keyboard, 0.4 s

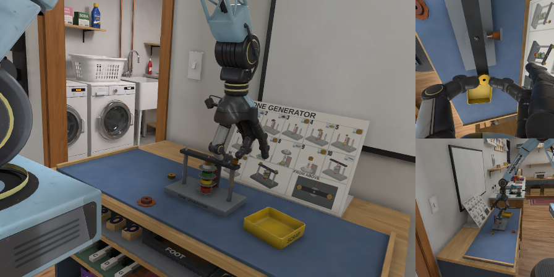R 95 260 779, 10 99 9, 72 -13 68, 17, tips 0 -23 158, 30 95 176, 0 18 161, -30 95 176. Camera 411, 2 26 97, 100 -9 0

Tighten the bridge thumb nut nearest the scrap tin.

> e34 x15
